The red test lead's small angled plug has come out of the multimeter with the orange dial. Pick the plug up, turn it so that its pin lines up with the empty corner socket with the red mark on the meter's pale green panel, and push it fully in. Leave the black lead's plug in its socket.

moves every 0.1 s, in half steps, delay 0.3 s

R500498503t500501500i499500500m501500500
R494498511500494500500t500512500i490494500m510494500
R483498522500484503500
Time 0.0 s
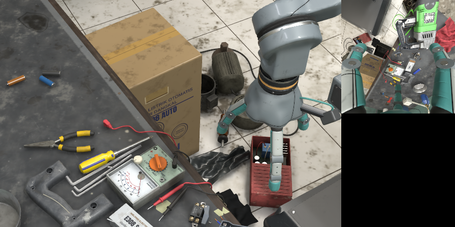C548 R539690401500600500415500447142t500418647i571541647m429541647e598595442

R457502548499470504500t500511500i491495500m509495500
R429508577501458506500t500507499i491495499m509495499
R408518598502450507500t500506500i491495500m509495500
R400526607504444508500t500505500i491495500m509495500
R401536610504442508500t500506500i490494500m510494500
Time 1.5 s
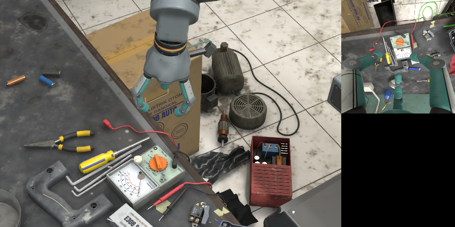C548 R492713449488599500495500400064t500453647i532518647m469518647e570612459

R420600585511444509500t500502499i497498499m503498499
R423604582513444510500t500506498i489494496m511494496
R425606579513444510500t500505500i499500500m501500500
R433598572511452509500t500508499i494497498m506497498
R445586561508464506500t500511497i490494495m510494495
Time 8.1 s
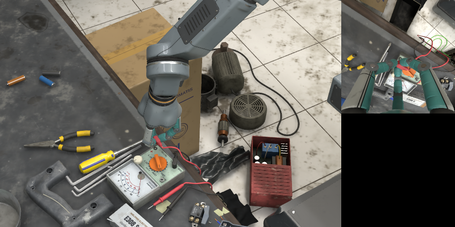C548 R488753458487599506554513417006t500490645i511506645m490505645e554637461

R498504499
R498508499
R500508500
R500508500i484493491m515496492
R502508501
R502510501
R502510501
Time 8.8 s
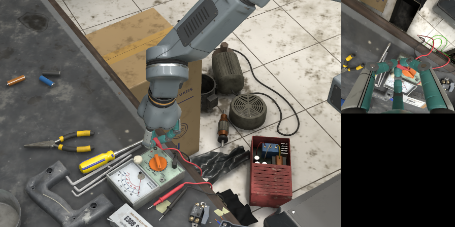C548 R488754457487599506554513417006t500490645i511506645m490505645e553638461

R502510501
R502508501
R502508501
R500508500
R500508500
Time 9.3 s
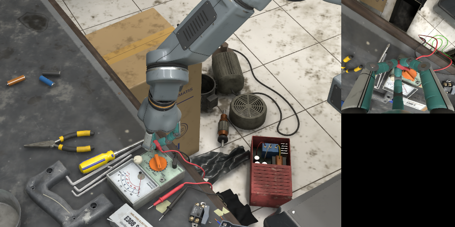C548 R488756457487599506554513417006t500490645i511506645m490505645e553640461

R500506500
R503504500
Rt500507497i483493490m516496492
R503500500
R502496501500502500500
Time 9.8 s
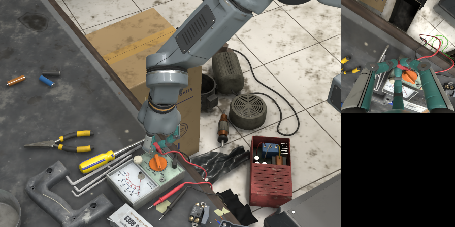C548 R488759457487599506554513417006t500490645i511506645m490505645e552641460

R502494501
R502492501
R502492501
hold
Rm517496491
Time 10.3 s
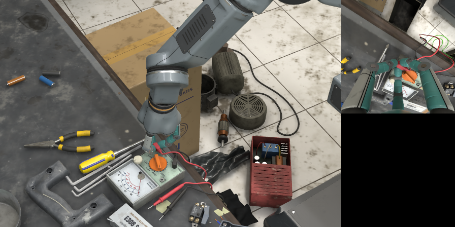C548 R488758457487599506553513416007t500490645i511507645m490505646e552641460

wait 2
Rt500503498i491496495m509498495
Rt500499500i499500500m500499500
Rt500498500i502501500m498501500
Rt500496500i503502500m497502500
Rt500491500i507504500m493505500
Rt500491501i508505500m492505500
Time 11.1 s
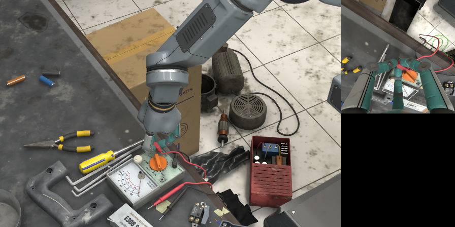C548 R488758457487599507553513416008t500490645i512507645m489506646e552641460

Rt500493501i505503500m494504500
Ri501501501
Rt500498501
Ri499499501m500500501
R502494501
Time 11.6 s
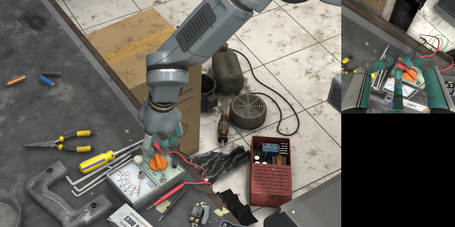C548 R488758457487599507553513416027t500480646i519512646m482510646e552640460

R503486500
R503468500
R506446499
R511426499
R517410498
R528404497
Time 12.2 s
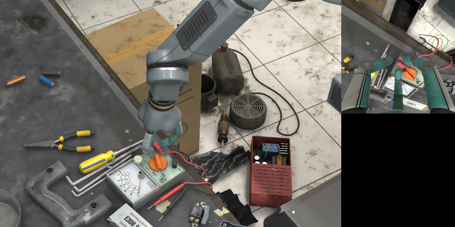C548 R488756457486599507553513416028t500478647i519511647m481511647e553639460

R542406498
R552420498
R554442499
R541464499
R523482500
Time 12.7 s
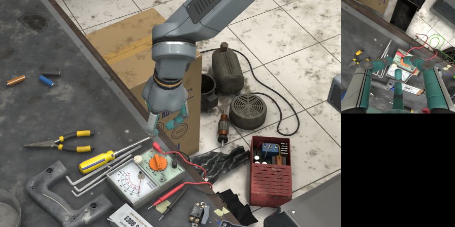C548 R492738457486599506553513416028t500478647i519511647m481511647e560625461

R510492500
hold
hold
hold
hold
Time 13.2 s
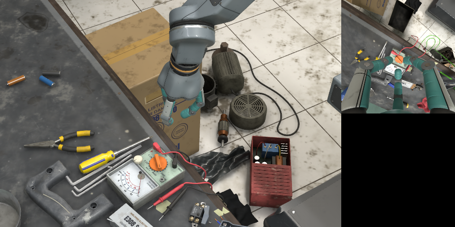C548 R499730457486599507553513416028t500478647i519511647m481511647e567616461

hold
hold
hold
hold
hold
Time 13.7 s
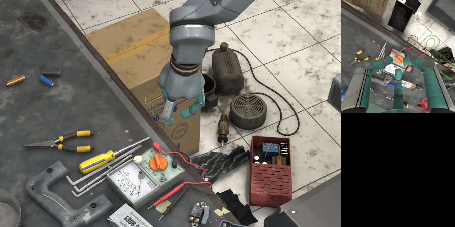C548 R500730457487599507553513416028t500478647i519511647m481511647e567616461

hold
hold
hold
hold
hold
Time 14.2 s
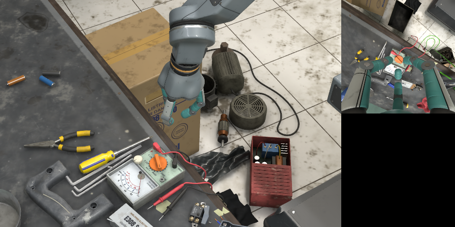C548 R500730457487599507553513416028t500478647i519511647m481511647e567616461

done
